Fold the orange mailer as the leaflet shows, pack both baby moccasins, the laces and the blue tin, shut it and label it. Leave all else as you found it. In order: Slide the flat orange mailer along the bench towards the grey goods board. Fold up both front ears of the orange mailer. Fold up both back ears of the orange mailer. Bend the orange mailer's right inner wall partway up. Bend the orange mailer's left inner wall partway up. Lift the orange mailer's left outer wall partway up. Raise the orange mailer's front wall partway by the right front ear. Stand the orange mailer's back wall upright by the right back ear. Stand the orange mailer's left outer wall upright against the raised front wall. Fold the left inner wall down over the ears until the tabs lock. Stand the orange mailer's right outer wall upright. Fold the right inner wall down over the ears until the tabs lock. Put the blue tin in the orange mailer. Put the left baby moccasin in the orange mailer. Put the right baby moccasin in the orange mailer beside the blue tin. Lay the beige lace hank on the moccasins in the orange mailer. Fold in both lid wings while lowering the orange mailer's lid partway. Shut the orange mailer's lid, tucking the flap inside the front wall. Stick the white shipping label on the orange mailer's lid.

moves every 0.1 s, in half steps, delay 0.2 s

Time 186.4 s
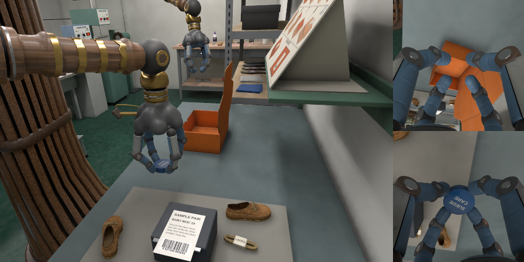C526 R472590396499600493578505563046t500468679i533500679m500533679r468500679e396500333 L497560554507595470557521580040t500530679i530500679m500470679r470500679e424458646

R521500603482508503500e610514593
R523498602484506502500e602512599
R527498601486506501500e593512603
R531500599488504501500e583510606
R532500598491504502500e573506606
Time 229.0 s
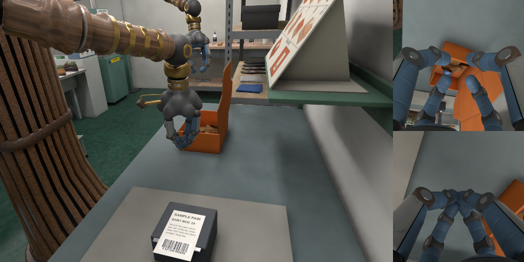C526 R483589425499600506552495585005t500486679i508499679m499511679r488502680e419490344 L498560554506595470557521579040t500530679i530500679m500470679r470500679e424458646

R523498602501518502500
R530500602502516499500e564516580
R533500600500514497500
R533498600502512499500
R533498600502512499500e552512591
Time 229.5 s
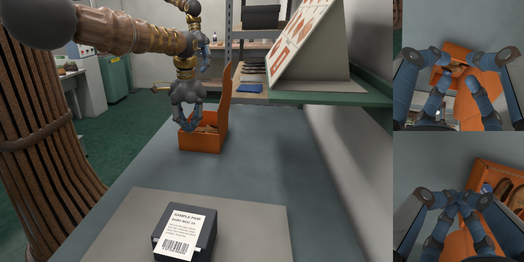C526 R489590454500600507569495572005t500486679i508499679m499511679r488502680e436496363 L498560554506595470557521579040t500530679i530500679m500470679r470500679e424458646

R533498600500512497500e550506595
R531502596500512497500e541510594
R526522580502512499500e529520583
R519544556502508499500
R509560528
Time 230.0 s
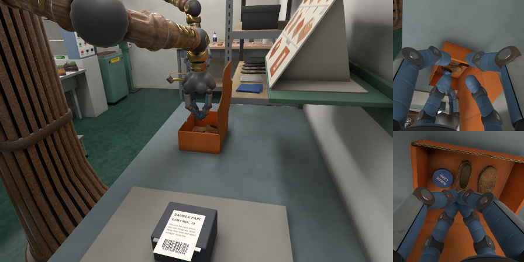C526 R499590483501600506577495564005t500486679i508499679m499511679r488502680e450499388 L498560555506595470557521579040t500530679i530500679m500470679r470500679e424458646

R502564506500502497500
R498552497
R498532497t500506497i491500495
R498514497t500500498i500500497m501500497r502498496
Rt500489499i516501500m501514500r486498500e501496502
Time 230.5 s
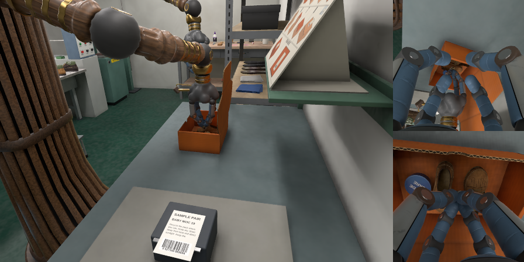C526 R502605491501600506580496560005t500486679i508500679m499511679r488502680e451507399 L498560554506595470557521579040t500530679i530500679m500470679r470500679e424458646

Rt500484500i527501502m500518499r482498498
Rt500481501i527500501m500523501r478500501
Ri516500500m500515501
Ri506500499
Rr497500500
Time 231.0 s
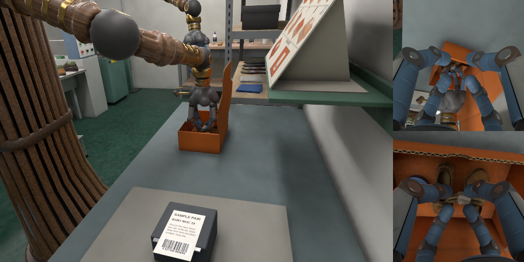C526 R502607491501600506580495560037t500470679i530500680m500527678r473500678e451507399 L498560555506595470557522579040t500530679i530500679m500470679r470500679e424458646

hold
hold
hold
hold
R499498498
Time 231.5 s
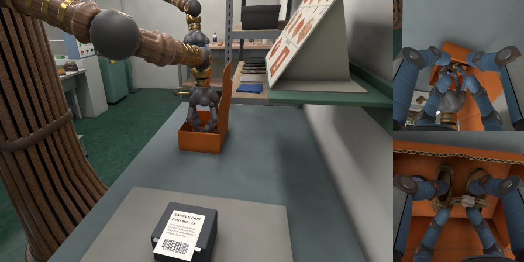C526 R502607491501600507580495560051t500465679i536500679m500536679r465500679e451507399 L498560554506595470557521579040t500530679i530500679m500470679r470500679e424458646

hold
R499498498
hold
hold
R498468497 L534494472502512499500
R495436494t500503500i497500500m500497500r502500500 L570492446503524500500e587514443
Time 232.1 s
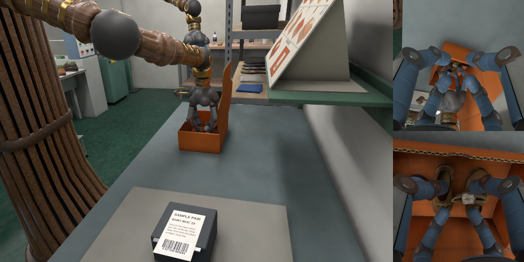C526 R502607491501600506580495560052t500465679i536500679m500536679r465500679e451507399 L498560554506595470557521579040t500530679i530500679m500470679r470500679e424458646

R488414487502496499500t500505500i495500500m500495500r505500500 L584492431504528502500e602514425
R478408477500490497500t500505500m500495500e503456460 L582490432504528499500e595516423
R470414452499480496500t500501499i499500499m500498499r501500499e493452443 L579488435504528499500e585520420
R467422435500470493500t500504499i494500498m500494498r506500498e482448424 L578486438504528499500e583516414
R463436423500464490500t500501500i498500500m500499500r502500500e473454416 L577492436503528498500e580522409
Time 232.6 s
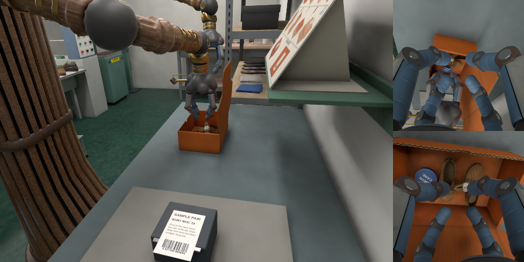C526 R500590488503600507577494563043t500469679i532500679m500532679r468500679e451500392 L515559542499596471571521567040t500530679i530500679m500470679r470500679e443461632

R465436419500462490500t500502499i498500499m500497499r502500499 L573490441503524498500e571520411
R466438416498464491500t500504498i495500498m500494498r505500498 L543494464503514498500e543514441
R469442421500464493500t500499501i501500501m500501501r499500501 L512498489e516506478
R477448432500462493500 L497498502500500497500
R489456441500462493500
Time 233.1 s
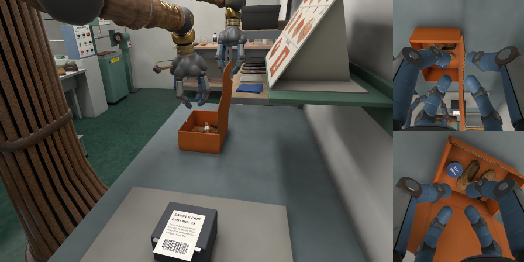C526 R492571468510599509553487584035t500472677i528500677m500527677r472500677e442485368 L534557527493596475585519549040t500530679i530500679m500470679r470500679e461465611

R505468449499464496500 L498498501
R518478457499464496500
R527484465502464496500
R530488470502464496500
R533490474502464496500
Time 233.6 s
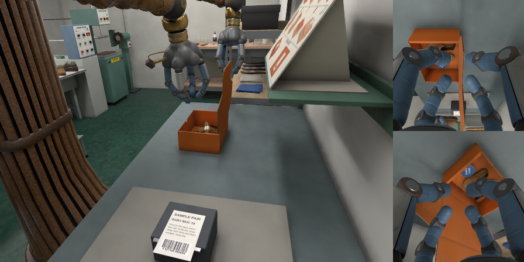C526 R491561453513598513519484597039t500470679i529500679m500529679r471500679e432477353 L534557527494597475585518549040t500530679i530500679m500470679r470500679e461465611

R535492477502462496500e499498498
R536492478502462496500e500498500
R538492477502464496500e502502503
R539494479502464493500e508502507
R537496480502464493500
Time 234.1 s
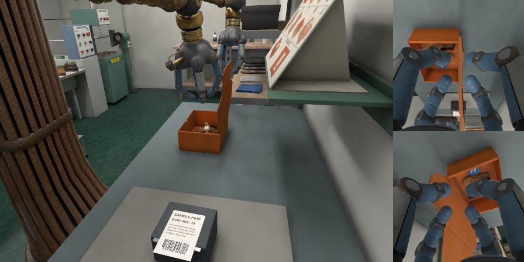C526 R501558446510597520483482597039t500470679i529500679m500529679r471500679e429476350 L534557527494597475585518549040t500530679i530500679m500470679r470500679e461464611

R536494478502464496500
R535492480502466496500
R521496487500478497500
hold
hold
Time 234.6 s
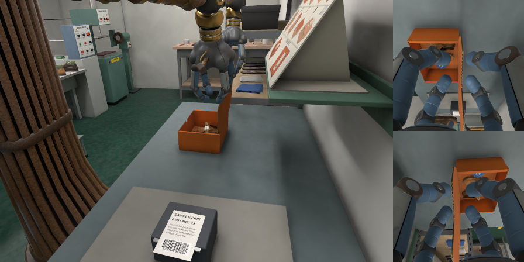C526 R512557440506597525450481585039t500470679i529500679m500529679r471500679e431477352 L534557527494597475585518549040t500530679i530500679m500470679r470500679e460465612

hold
hold
hold
Re501516504
Re500534507
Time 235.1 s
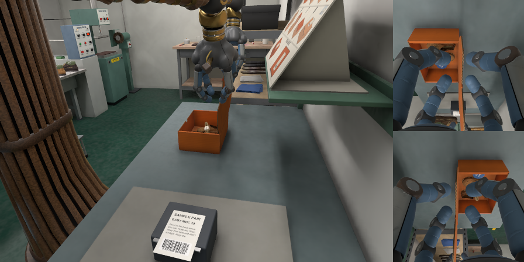C526 R512557440506597525448482583039t500470679i529500679m500529679r471500679e431477352 L534557527494597475585518549040t500530679i530500679m500470679r470500679e460465612

Re496554508
Re497564512
Re498558514
Re497558517
Re497558520
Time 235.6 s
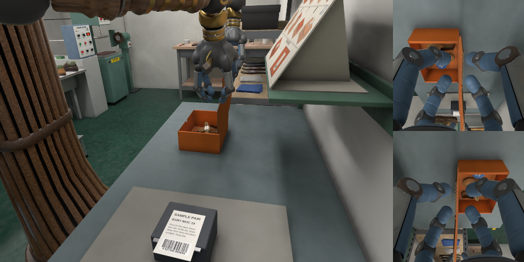C526 R512557440506597525448481583039t500470679i529500679m500529679r471500679e429487353 L534557527494597475585518549040t500530679i530500679m500470679r470500679e460465612

Re498556521
Re499552523
Re503536520
hold
hold
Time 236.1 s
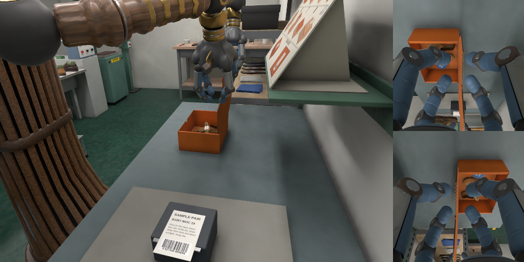C526 R512557440506597525448481583039t500470679i529500679m500529679r471500679e428502356 L534557527494597475585518549040t500530679i530500679m500470679r470500679e460465612

R505522504501500502500 L506522491501504504500
R512544509502502506500 L513542483500508507500
R510548510502502506500 L509548481502506506500e524538458
R503540510 L501542487e516526471
R497534510 L493536490e509522481
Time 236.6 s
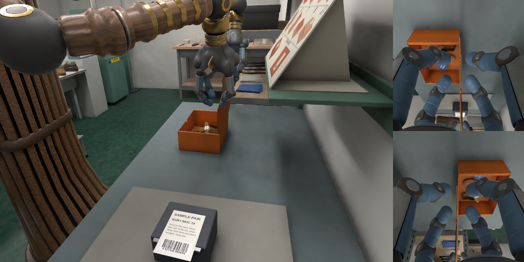C526 R514562441504597526449480583039t500470679i529500679m500529679r471500679e428506360 L535562525490596475586521547040t500530679i530500679m500470679r470500679e463469607

R494530509 L488530491e505520486
R495520506 L491520494
R498506501
hold
Rt500504500i497500500m500497500r502500500 Lt500498500i497500500m500502500r502500500
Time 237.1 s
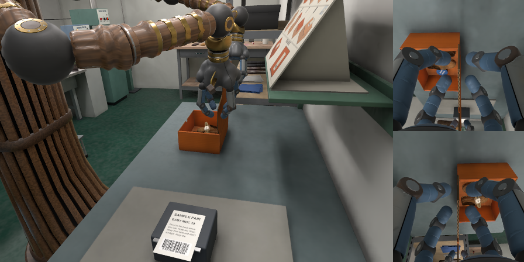C526 R514571443503596526449479583039t500470679i529500679m500529679r471500679e428511362 L535572523489596476586521546040t500530679i530500679m500470679r470500679e465474604

Rt500506500i495500500m500495500r505500500 Lt500495500i495500500m500504500r505500500
Rt500506500i495500500m500495500 Li495500500m500505500
Rt500506500i495500500m500494500r505500500 Lt500495500i495500500m500505500r505500500
Rt500506500i495500500m500494500r505500500 Lt500495500i495500500m500505500r505500500
Rt500506500i495500500m500494500r505500500 Lt500495500i495500500m500505500r505500500
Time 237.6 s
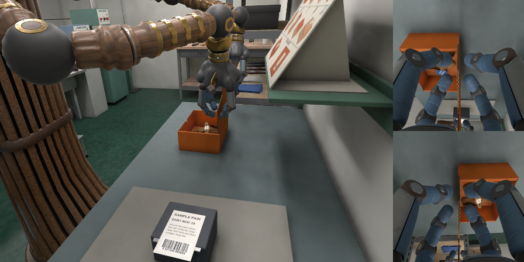C526 R515571443503596526449479583030t500476679i526500679m500526679r474500679e428511362 L535572522489596476586521546033t500525679i526500679m500473679r474500679e465474604

Rt500506500i495500500m500494500r505500500 Lt500495500i495500500m500505500r505500500
Rt500506500i494500500m500494500r505500500 Lt500495500i494500500m500505500r505500500
Rt500506500i494500500m500494500r505500500 Lt500495500i494500500m500505500r505500500
Rt500506499i494500499m500493499r506500499 Lt500495500i494500500m500505500r506500500
Rt500501499i494500499m500498499r506500499 Lt500495500i494500500m500506500r506500500
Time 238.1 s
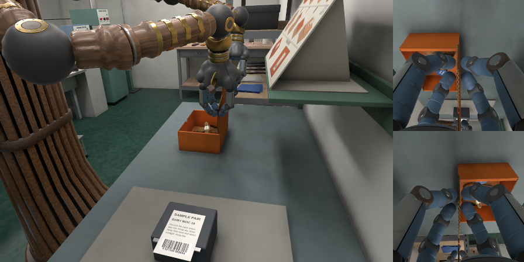C526 R515571443503596526449479583013t500485679i519500679m500517680r481500679e428511362 L535572522489596476586521546018t500518679i519500679m500480679r481500679e465474604

Ri499500499r505500500 Lt500495500m500506500r506500500
Rr505500500 Lt500500499i499500499m500506500r506500500
Rt500510495i487500493m499486493r510500494 L497498500t500495496i490501494m499508495r508500495
Rt500519489i474499484m499474484r521500484 Lt500486491i477501486m499520486r520500486
Rt500524484i466499476m499466476r530500476 Lt500478486i468501477m499530477r530499477
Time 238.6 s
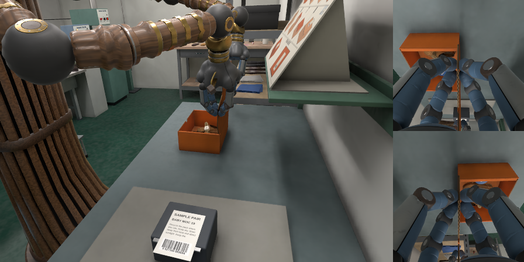C526 R515571443503596526449479583009t500487679i515500679m501515680r487500680e428511362 L535572523489596476586521546008t500513680i514499681m501486681r487500681e465474604

R496498501500502500500t500523485i469499478 L496498501500498500500t500478485i467501476m499531476r531499476
R490496503500514500500i470498478 L488496501500486500500t500479486m499530477
R484496505499528498500t500522486r528500479 L481496501500472497500r530499478
R480496507499534498500 L477496502500466497500t500480487e490490520
R479498508500534500500 L477496502500466500500i468502477m499530478e489488518
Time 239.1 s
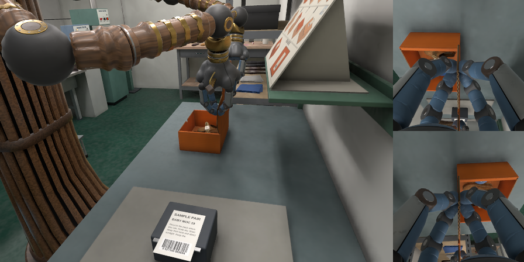C526 R514571443504597526453479586002t500490678i512501678m501512678r489500677e428511362 L534572523490596476584521550003t500511677i511499678m501489678r489500678e464474605

R482498509500534500500 L479498498500466500500e491490514
R483498510499534498500 L480498497500466500500e494488509
R483500510499534498500 L479498495500466500500
R482498513500534500500 L479498495500466497500
R482500513500534500500 L478498494500464497500
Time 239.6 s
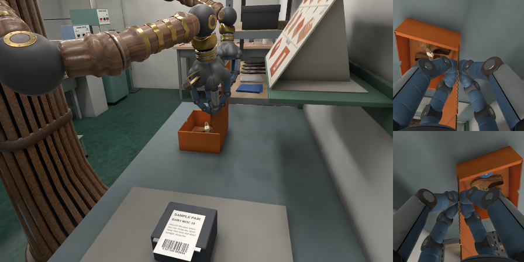C526 R510571445513597522483481597002t500490678i512501678m501512678r489500677e423515361 L529571523499597475563520575003t500511678i511499678m501489678r489500678e460469612

R483498515500534500500e507514510 L478498494500464500500e500484503
R485498516500534500500 L480498493500466500500e504480495
R486498515497534500500 L480498490500466500500
R489498515499534498500t500522485i470497479m498469478r528501479 L482496489499466498500
R489500518500534500500 L482498489499466498500i469503478m498530478
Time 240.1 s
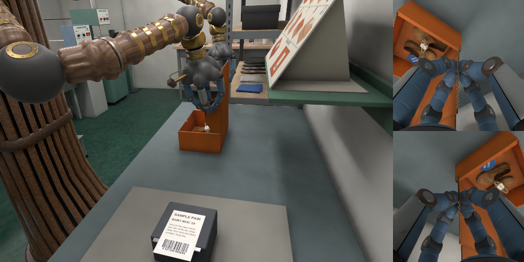C526 R506571449519597516515481597002t500490678i512501678m501512678r489500677e422520362 L525572522509597477536519592003t500511678i511499678m501489678r489500678e458463614

R489498518500534500500 L482498489500466500500
R490500517499534498500 L483498487500466500500e509488486
R493500518499534498500 L485498486502464499500
R493500518500534500500 L484498485502464499500
R493498518500534500500 L485498483499466498500
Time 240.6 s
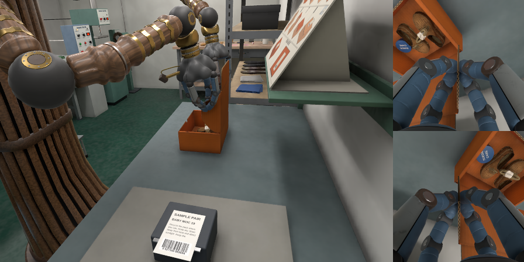C526 R504571453524597508545482587002t500490678i512501678m501512678r489500677e423525367 L521571519517597481504519598003t500511678i511499678m501489678r489500678e459459614

R494498519499534498500 L488498484499466498500
R495500521499534498500e518506531 L485498483500466500500
R496500518499534498500 L487498482500466500500
R496500518499532496500 L488500484500466497500e515510477
R496502518498532494500 L487502482498466494500e513510481
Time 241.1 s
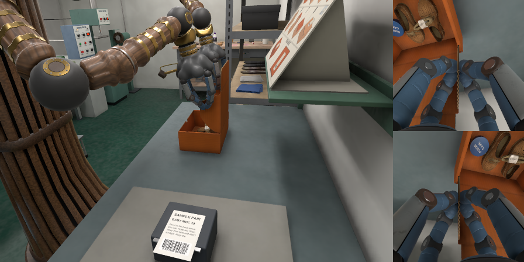C526 R503571458526597499571482568002t500490678i512501678m501512678r489500677e427528375 L517571516522597488472518594003t500511678i511499678m501489678r489500678e461459610

R490504517498532491500i470496479m498469478 L483502483498466491500e511512485
R484508519499528486500 L479506488496468488500
R477514517496522478500 L472512493493476480500
R472518516494516472500 L468516496493482473500
R467522512494508468500 L465522503492492469500t501480487i469504478r530498478
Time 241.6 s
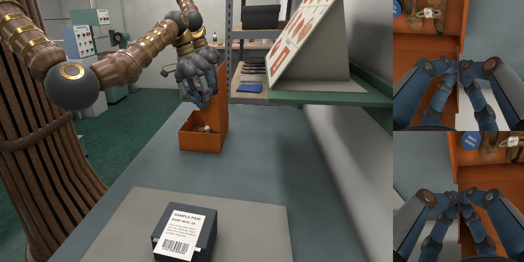C526 R502573462531595490587476544002t500490678i512501678m501512678r489500677e428533383 L514573512531595494445523580003t500511678i511499678m501489678r489500678e463462607

R465526506491500467500 L465526506492500466500e479558528
R465528506491496467500 L466528508492502466500
R468530504491496467500i471495479r529502478e478512484 L466530508494504465500
R470532502489494468500 L470532510496506464500
R471534501488492469500 L474534509497508465500
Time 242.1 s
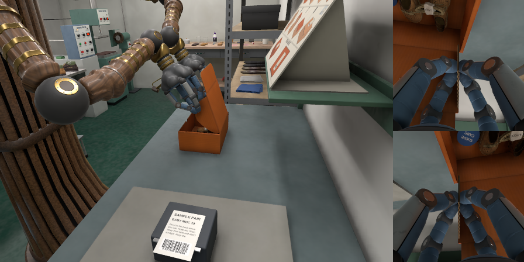C526 R494578465556581482579455541002t500490678i512501678m501512678r489500677e420540382 L507579513557582490449545574003t500511678i511499678m501489678r489500678e458477614

R474534499486490471500 L477534509498508467500e468570514
R476534498483490470500 L478534511500510466500
R479534495484490472500 L483536510502512466500
R482532496485490473500 L484534509502510469500
R488520497491494484500 L489520505502506479500
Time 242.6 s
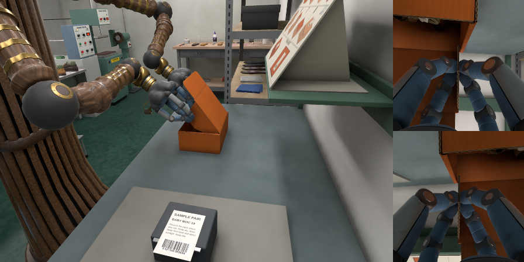C526 R488587465578559478560440553002t500490678i512501678m501512678r489500677e416541378 L501587516579559482472560575003t500511678i511499678m501489678r489500678e448497620

R494506499496498495500 Lt501480487i469505478m497530477
Ri471494479m497469478
R499498498
hold
R497494500
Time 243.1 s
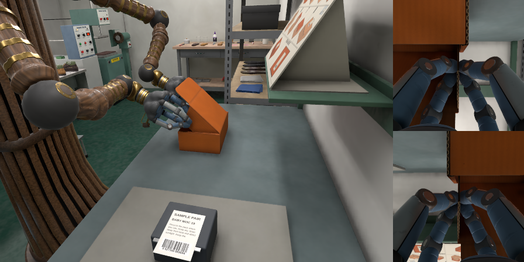C526 R486591465586547479549437561002t500490678i512501678m501512678r489500677e416541378 L499591517586547479485563577003t500511678i511499678m501489678r489500678e444505621

R497490500t500517489i477496485m498476484r523502484
Rt500506497i492498496m499491496r508501496
Rt500499500i501500500m500501500r499500500
Rt500499500r499500500
Rt500499499i501500499m499501499r498500499 L496500498
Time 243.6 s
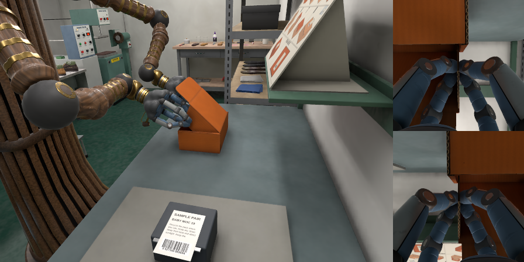C526 R486590465586547479550438561003t500489679i512501678m501512679r489500678e416541378 L499591517586547479485563577003t500511678i511499678m501489678r489500678e444505621

Rt500499499i501500499m499502499r498501499 Lt501480487i469506478
Rt500495499i505500499m499506499r494501499
Rt500486500i512499500m499513500r487501501
Rt500479501i516499501m499516501r479501501
Rt500484499r484500501
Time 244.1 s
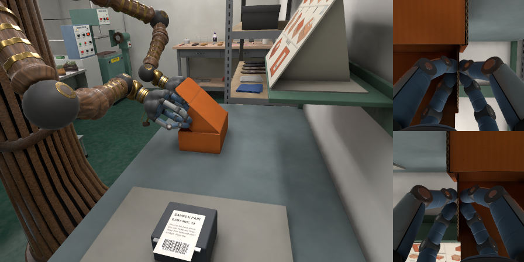C526 R486590465586547478549438561014t500483679i517501678m501517678r483500677e416541378 L499591517586547479485562577003t500511678i511499678m501489678r489500678e444505621

Rt500495500r493500501
Rt500502500r500500501
hold
hold
hold
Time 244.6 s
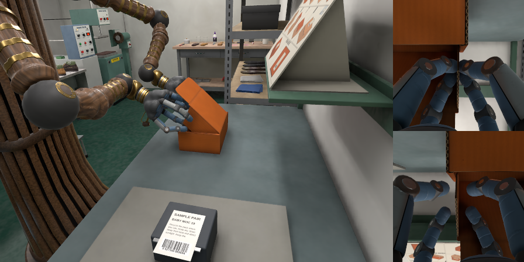C526 R486590465586547479549438561044t500467679i531500679m500531679r467500679e417541378 L499591517586547479485562577003t500511678i511499678m501489678r489500678e444505621

R475486503 Lt501480487i470507478
R452474508e501502504
R444470511e502504509
R446470505500500500500t500498500i503500500m500503500r497500500e498504504 Lt501480486
R449472471499496506500t500492500i508500500m500509500r492500500e490484465 Lt501480486
R454474437498492511500t500487500i514500500m500514500r487500500e483458426 Lt501480487
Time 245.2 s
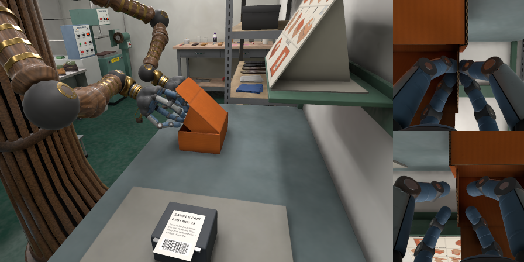C526 R478586467586547479549437561043t500468679i531500679m500531679r468500679e416541379 L499591517586547479485562577003t500511678i511500678m501489678r489500678e444505621

R470478428497488520500t500485500i516500500m500515500r485500500e481438410 Lt501480487m497531477
R483480436496482525500i511500500m500511500e484426410 Lt501480487r530497478
R489480444497480530500 Lt501480487
R491480447495480531500 Lt501480487
R494476452495478531500r499500500 Lt501480487
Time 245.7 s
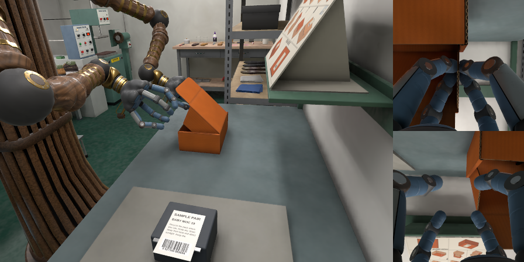C526 R468580454580558487551445567076t500452679i548500679m500547679r453500679e412529361 L499591517586547479485562577003t500511678i511500678m501489678r489500678e444505621

R496476458497478530500t500498500i503500500m500502500r497500500 Lt501480487
R500472466496478528500t500492500i508500500m500508500r492500500 Lt501480487i470508479
R505470474495476526500t500490500i510500500m500510500r490500500e510396463 Lt501480487
R513466483493474525500t500493500 Lt501480487
R517462490491474524500 Lt501480487
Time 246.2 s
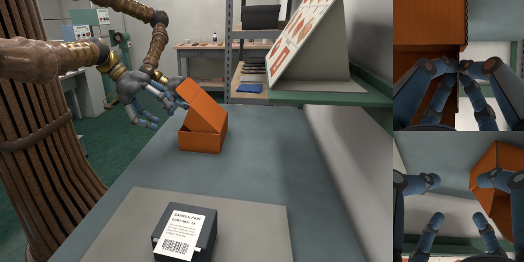C526 R466574443563578499548462579085t500448679i552500679m500552679r448500679e408505342 L499591517586547479485562577003t500511678i511500678m501489678r489500678e444505621

R521460495491474524500m500501500 Lt501480487
R523458501492472523500 Lt501480487
R524458505491472522500 Lt501480487
R525458504491472522500 Lt501480487
R525458504491472522500 Lt501480487
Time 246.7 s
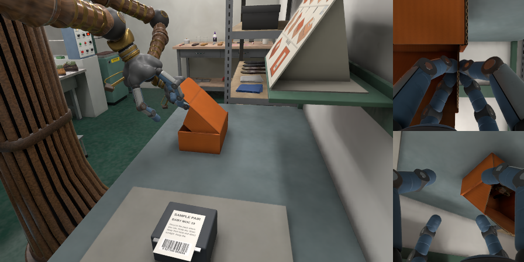C526 R470565440543590505533479592099t500441679i560500679m500560679r440500679e415477339 L499591517586547479485562577003t500511678i511500678m501489678r489500678e444505621

R524458505491472522500e531424525 Lt502480487
R524458505491472522500e531434529 Lt502480487
R525460507491474522500e533450535 Lt502479487
R525464511493474520500e534466537 Lt502479487
R525466517493472520500e539474543 Lt502479487
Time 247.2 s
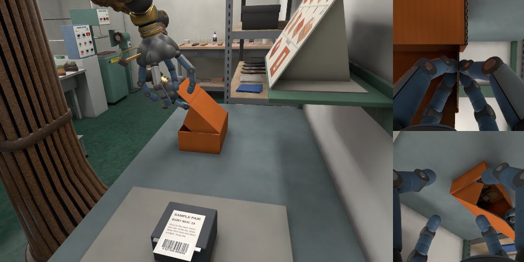C526 R477554441522597506510492599099t500441679i560500679m500560679r440500679e424455345 L499591517586547479485562577003t500511678i511500678m501489678r489500678e444505621

R529470526493470520500 Lt502479486m496531477r530497477
R533480538494470519500 Lt502480486
R537494560496472515500 Lt502480486i470509478
R540510578498472511500e566528580 Lt502480486
R540522588502474509500e565532589 Lt502480486
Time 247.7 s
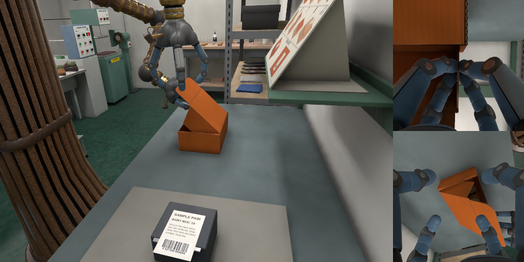C526 R485546448501600502483498599099t500441679i560500679m500560679r440500679e435449357 L499591517586547479485562577003t500511678i511500678m501489678r489500678e444505621

R539526590502476506500e559534591 Lt502480487
R537526592504478505500e553540593 Lt502480487
R538526589504478505500e547544592 Lt502479487e506496495
R538526589504478505500e541546594 Lt502479487
R536524583504480505500e536540593 Lt502479487
